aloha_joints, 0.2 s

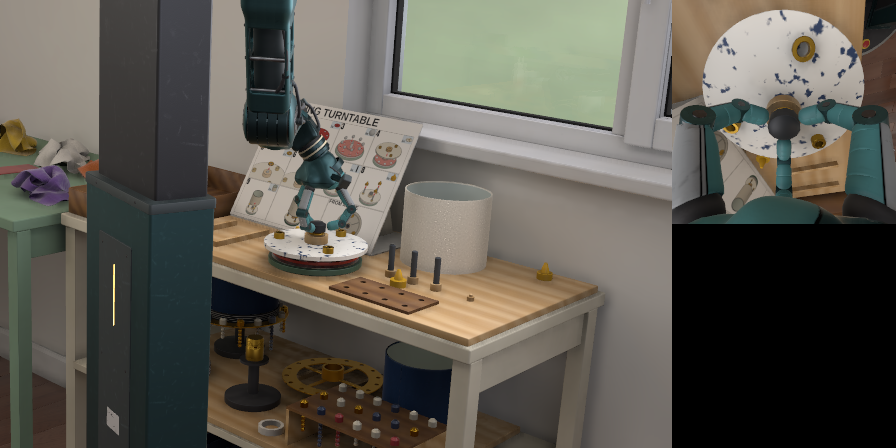R joints -51 14 77 -40 -86 -96, 376 253 864, -1 0 -100, -85 53 0, 38, tips 0 -28 136, 23 14 136, -24 14 136. Torso joints 818. Base. Camera -869 -1530 1449, 57 78 -25, 82 -57 6
[-0.885, 0.238, 1.337, -0.690, -1.496, -1.678, 0.26, 0.000, -0.028, 0.136, 0.023, 0.014, 0.136, -0.024, 0.014, 0.136, 0.818, 0.000, 0.000, 0.000]

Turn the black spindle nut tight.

[-0.847, 0.128, 1.483, -0.570, -1.194, -2.138, 0.27, 0.000, -0.028, 0.136, 0.023, 0.013, 0.135, -0.025, 0.014, 0.136, 0.818, 0.000, 0.000, 0.000]
